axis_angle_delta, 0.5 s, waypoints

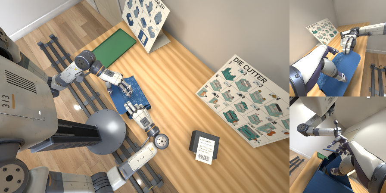R 385 -95 129, -20 82 -54, -13 52 84, 61, tips 15 8 125, 24 87 125, 6 81 125, -10 41 64, -21 39 58. L 367 -6 169, -5 -45 -89, -82 53 -22, 96, tips 15 8 124, 24 -102 125, 6 -103 125, -9 -40 66, -22 -39 59. Base. Camera 429 -281 798, 7 31 -95, 90 -42 -7

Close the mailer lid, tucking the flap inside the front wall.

right position: 0.0 0.0 0.0; gripper: 6.0; thumb: 0.0 0.0 0.0; index: -0.1 -0.3 0.0; middle: 0.0 -0.1 0.0; ring: 0.0 0.0 -0.1; little: 0.0 0.0 0.0
left position: 0.5 0.1 -2.9; rotation: -0.57 0.36 -0.74 1.0; gripper: 4.7; thumb: 0.2 -3.8 0.1; index: -0.1 1.9 0.2; middle: 0.0 2.0 -0.1; ring: -0.1 0.0 -0.3; little: 0.1 0.0 -0.3
base: 0.0 0.0 0.0
